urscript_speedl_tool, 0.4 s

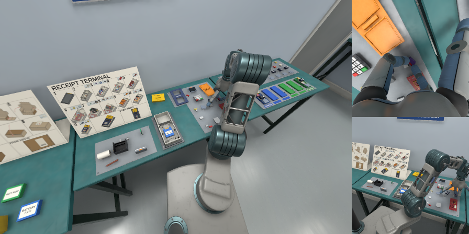R 307 610 619, 3 100 2, 63 0 -77, 13, tips 0 -16 157, 124 0 138, 0 16 157, -124 0 138. Base. Camera 636, 0 81 59, 100 0 0

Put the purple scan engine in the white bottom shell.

speedl(in_tool([0.000, 0.000, 0.000, 0.00, 0.00, 0.00]), a=5)
rq_move(249)
set_thumb([0.000, 0.009, 0.000])
set_index([0.000, 0.000, 0.000])
set_middle([0.000, -0.012, 0.000])
set_ring([0.000, 0.000, 0.000])
set_base([0.000, 0.000, 0.000])
